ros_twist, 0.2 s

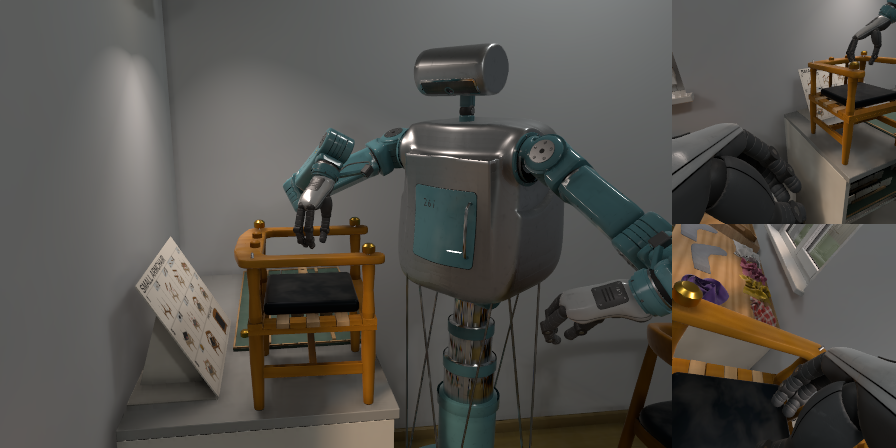R 480 -53 1089, 0 0 -100, 95 31 0, 35, tips 15 22 125, 24 71 125, 6 72 125. L 404 493 1036, -29 -53 -80, -83 55 -7, 8, tips 15 -35 124, 24 -58 125, 6 -59 125. Base. Camera 1155 908 1387, -59 -78 -22, -79 61 -1

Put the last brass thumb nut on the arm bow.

right_twist: {linear: {x: 0.010, y: -0.112, z: 0.184}, angular: {x: -0.01, y: -0.02, z: 0.16}}
right_gripper: {position: 0.035}
right_thumb: {thumb_x: 0.000, thumb_y: 0.000, thumb_z: 0.000}
right_index: {index_x: 0.000, index_y: 0.000, index_z: 0.000}
right_middle: {middle_x: 0.000, middle_y: 0.000, middle_z: 0.000}
left_twist: {linear: {x: 0.000, y: 0.000, z: 0.000}, angular: {x: 0.00, y: 0.00, z: 0.00}}
left_gripper: {position: 0.008}
left_thumb: {thumb_x: 0.000, thumb_y: 0.000, thumb_z: 0.000}
left_index: {index_x: 0.000, index_y: 0.000, index_z: 0.000}
left_middle: {middle_x: 0.000, middle_y: 0.000, middle_z: 0.000}
cmd_vel: {linear: {x: 0.000, y: 0.000}, angular: {z: 0.00}}
